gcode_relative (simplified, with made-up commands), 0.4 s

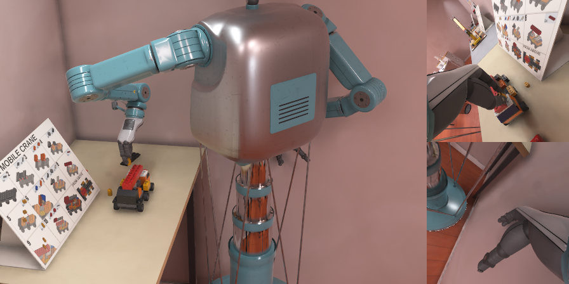R 93 -275 -12, -28 -30 -91, 87 33 -38, 96, tips 15 -12 123, 21 106 124, 4 106 125. L 258 334 124, 0 0 -100, 70 -72 0, 1, tips 16 -36 124, 16 -60 126, 7 -44 63. Base. Camera -1194 1030 982, 72 -52 -45, -59 -81 -1

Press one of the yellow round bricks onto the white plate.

T2 G91 G1 X2.0 Y-3.6 Z-10.5 A0.7 B0.1 C0.0 S0.0
